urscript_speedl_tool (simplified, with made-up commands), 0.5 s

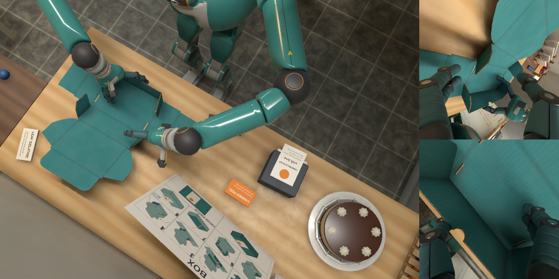R -288 1069 407, 27 96 -7, -90 23 -38, 119, tips 0 -68 146, 12 67 147, -12 68 147. L -208 1002 229, -62 75 23, -77 -63 -1, 100, tips 0 59 146, 12 -57 147, -12 -58 146. Base. Camera 1105, -1 98 21, 100 1 0

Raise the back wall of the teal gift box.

right: speedl(in_tool([0.000, 0.000, 0.000, 0.00, 0.00, 0.00]), a=5)
right: rq_move(15)
right: set_thumb([0.000, 0.000, 0.000])
right: set_index([0.000, 0.000, 0.000])
right: set_middle([0.000, -0.004, 0.002])
left: speedl(in_tool([0.001, -0.033, -0.008, 0.07, -0.07, -0.36]), a=5)
left: rq_move(53)
left: set_thumb([0.000, 0.000, 0.000])
left: set_index([0.000, 0.000, 0.000])
left: set_middle([0.000, 0.000, 0.000])
set_base([0.000, 0.000, 0.000])
